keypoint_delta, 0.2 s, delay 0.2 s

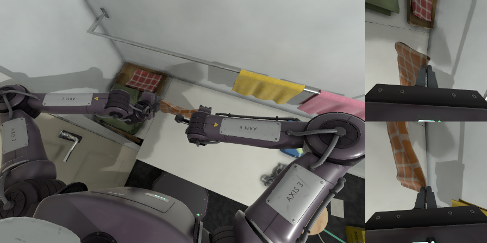R 34 685 274, 13 73 67, 24 -68 69, 3. L -177 684 346, 22 73 64, 24 -68 69, 3. Base. Camera 988, -8 94 32, 100 9 0

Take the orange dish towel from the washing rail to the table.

R508503521496499503494505497 L505503511498499503497505496 B500500500
